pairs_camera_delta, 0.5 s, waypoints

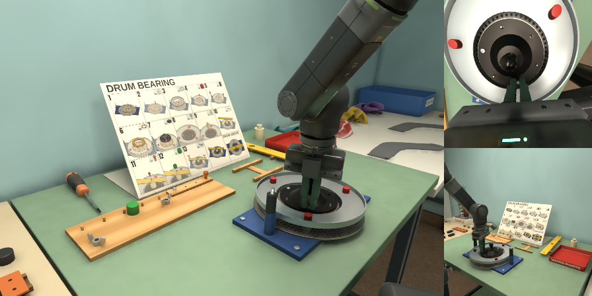R 186 116 671, -2 94 34, 91 17 -39, 7. Base. Camera 1239, 2 -94 -34

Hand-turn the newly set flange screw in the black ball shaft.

position x=+0 y=+0 z=-1 rotation rx=-1.6 ry=+61.7 rz=+22.5 grip=-7 | base forward=+0 left=+0 turn_left=+0.0
